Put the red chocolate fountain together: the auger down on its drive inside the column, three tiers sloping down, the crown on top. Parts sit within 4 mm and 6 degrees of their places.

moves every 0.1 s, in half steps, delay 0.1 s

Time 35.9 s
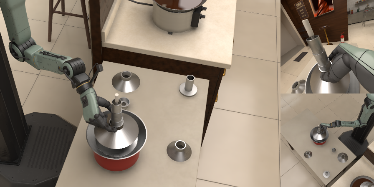C549 R489810477576564486482500402031t519521648i519588650m508554576r487552568e385803568

hold
R500502500t501510499i502489499
Rt501500500i500499500
Rt500499500i500501500
hold
R500502502t499500500i500501500
Rt500499500
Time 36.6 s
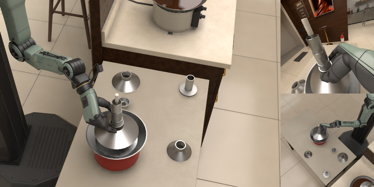C549 R489811477576564486482500402034t519519649i519590650m508554576r487552568e385803568

Rt500495500i500505500m500500501r500500501
R500500500t500493500i500510499m500499506r500498505
Rt500495500i500507500m500499507r500497508
Rt500499500i500503500m500500507r500497508
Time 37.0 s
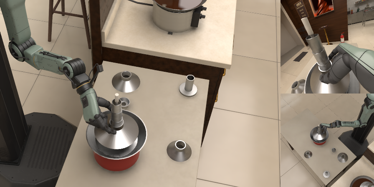C549 R489811477576564486482500402044t519513649i519599650m508553581r487549572e385803568

R490496501t501500500i500501500m500500507r500499506
R474488503t500496500i500504500m500499506r500500504
R455482512500496500500t500494500i500506500m500499504
R438478522500488500500m500500502
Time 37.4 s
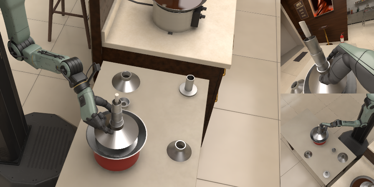C549 R486809477576564486482500402047t519511649i519602650m508552588r487548579e384803569

R438482531500480500500r500500501
R453490539500472502500
R469500542500466502500
R482504543500466500500
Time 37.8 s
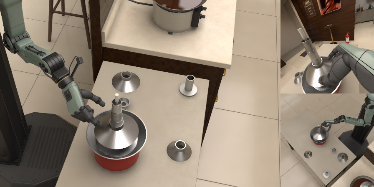C549 R474806486576564500500500400052t519507649i519605650m508553589r487548580e377801578

R492508545500466500500
R498510549500464500500
R505512550500464500500
R511514551500464500500
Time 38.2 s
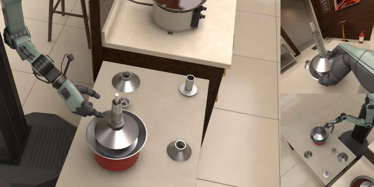C549 R472808497574565519526499403052t519507649i519605650m508553589r487548580e376801584

R517518554502464500500
R522522558502464500500
R526524561500466500500
R529528565500466500500
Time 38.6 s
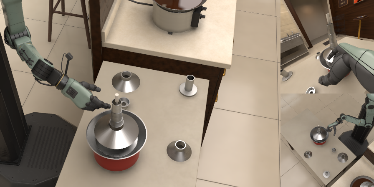C549 R476812510566565538550500414052t519507649i519605650m508553589r487548580e376801584

R531530566502464500500
R532532570502464500500
R532534572502464500500
R532536574502464502500
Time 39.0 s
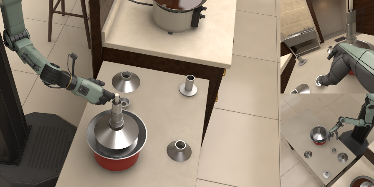C549 R482819526554564555571499430052t519507649i519605650m508553589r487548580e376801581

R530536575500466502500
R531536579500466500500
R531538583500466500500
R534540584500466500500
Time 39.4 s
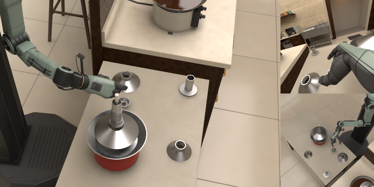C549 R488827544537564567587500451052t519507649i519605650m508553589r487548580e376802577

R533542582500468500500
R531546581502472502500
R527546569502480502500
R519540550500490500500
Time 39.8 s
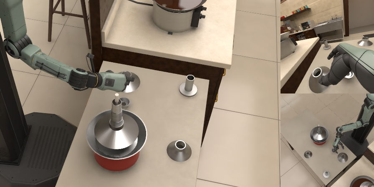C549 R494836562521564574596500473052t519507649i519605650m508553589r487548580e379802572

R510528531500496500500
R504514516
R503506506500500500500
hold
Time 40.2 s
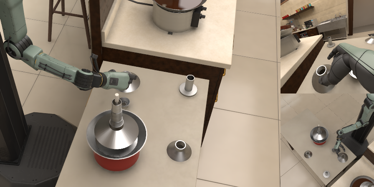C549 R496841568518564575597500476052t519507649i519605650m508553589r487548580e380802570

hold
hold
R501510508t500502500i500499500
R504520516t500506500i500496500
R505526522
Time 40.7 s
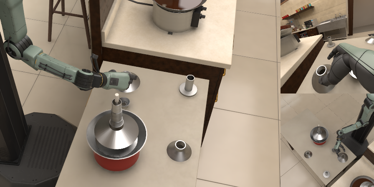C549 R496842569518564575597500476052t519508649i519605650m508553589r487548580e379802570

R505526522t500505500i500496500
R505526520t500504500i500496500
R505524520t500504500i500495500
R504522518t500504500i500495500
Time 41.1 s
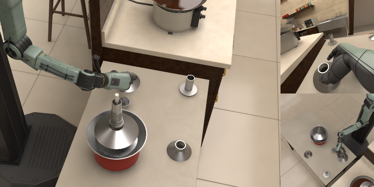C549 R497848574518564575597500476041t519515649i519599650m508553589r487548580e379802570

R504518516t500504500i500495500
R501510510t500504500i500495500
Rt500504500i500495500
R500500500t500504500i500494500
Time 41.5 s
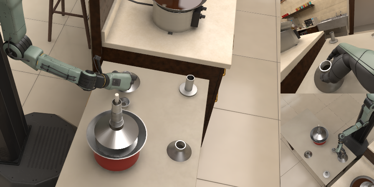C549 R498852577518564575597500476034t519519649i519593650m508553589r487548580e379802570

Rt500504500i500494500
Rt500504500i500494500
Rt501500500i500498500
Rt501507499i501491498m500500499r500500498
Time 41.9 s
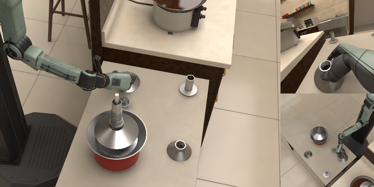C549 R498852577518564575597500476029t519522649i519588650m508553589r487548580e379802570

Rt501515497i502484496m500500496r500500496
Rt501521496i503480495
Rm500500496r500500496
Rt502521496i503480496m500500496r500500497
Rm500500496r500500497
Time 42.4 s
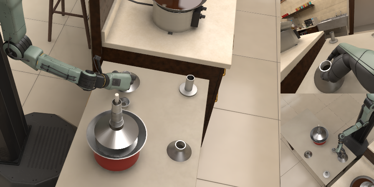C549 R498852577518564575597500476027t519523649i520586650m508553585r487548575e379802570

R500496500m500500496r500501497
R500480500
R500458498i503480495m500500496r500501497
R499434492500502500500
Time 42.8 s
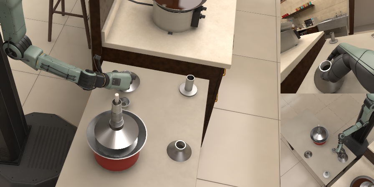C549 R498850577518564575597500476026t519523649i520586650m508553580r487549572e378802570

R500416484500506500500m500501497r500501497
R500410470500512500500
R502410455500516500500
R500412443500520500500r500501499
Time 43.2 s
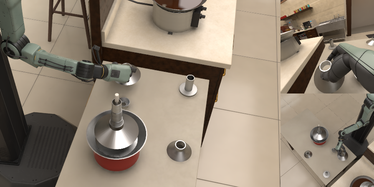C549 R498833573522564573596500471027t519523649i520586650m508554576r487550568e376802571

R500416437500522500500
R499420436500524500500
R501420435500524500500
R501420433500524500500
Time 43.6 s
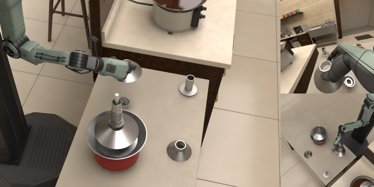C549 R498814559534565568589500455027t519523649i520586650m508554576r487551567e377802572

R501420433500524500500
R501420433500524500500
R501422433500524500500
R501420433500524500500
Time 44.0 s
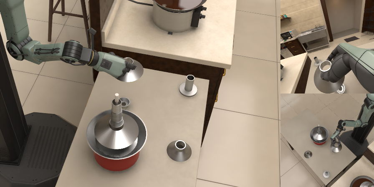C549 R499797544546564561579500439027t519523649i520585650m508554576r487551567e383803569

R501420435500524500500
R501420435500526500500
R501420435500526500500
R501422433500526500500
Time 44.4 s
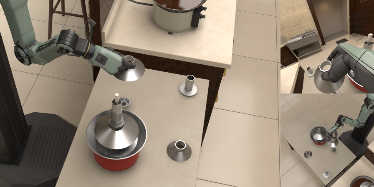C549 R499779529557564551566500425027t519523649i520586650m508554576r487551567e393802561

R501424431500526500500
R497426430498526500500
R494428428498528500500
R490434425500532500500
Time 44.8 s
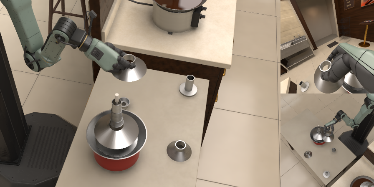C549 R500762514566564538550500413027t519523649i520586650m508554576r487551567e407799549

R485442421500534500500
R479458422500534500500
R475474421498534500500
R471492423498534500500
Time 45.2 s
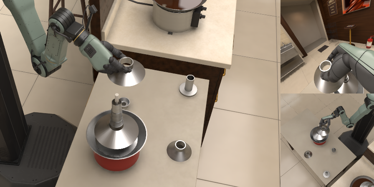C549 R496749493575564519524501403027t519523649i520585650m508554576r487551567e417793536

R470506429500532500500
R476514445500526500500
R485518462498518502500
R491514479498512502500
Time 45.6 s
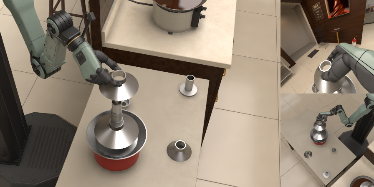C549 R491750480577564504504501400027t519523649i520585650m508554576r487551567e416793536

R495506493
hold
R500500500
hold
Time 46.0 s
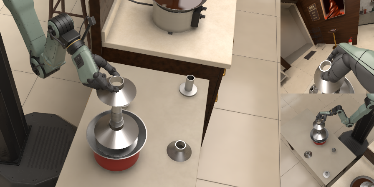C549 R490752476576565499499500400027t519523649i520585650m508554576r487551567e415794537

hold
R500518500
R500538500
R500560500502500498500
R500576500
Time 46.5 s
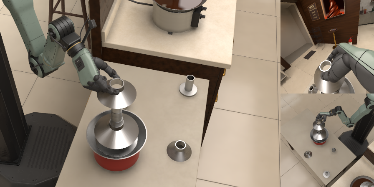C549 R490756476576565499499500400027t519523649i520585650m508554576r487551567e413796539

R498586502
R498592502
R500590500
R500586500
